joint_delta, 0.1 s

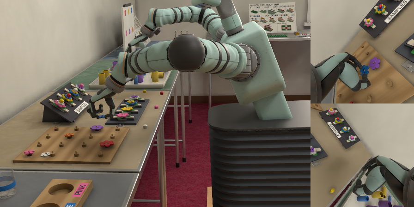R joints 117 98 -81 124 104 -74 68, 548 -265 152, 0 0 -100, 98 18 0, 17, tips 14 18 90, 14 60 91, 6 36 62. L joints 107 95 -88 125 81 -69 89, 563 290 56, 0 1 -100, -100 -5 0, 9, tips 14 -24 90, 15 -53 91, 5 -38 53. Torso joints 81. Base. Camera 206 1478 453, 15 -95 -28, -99 -14 -4

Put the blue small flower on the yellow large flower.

R500500500500500501500499i500500500m500500499 L499463517516504521458491t500494498i501506498m500500501 B500500500
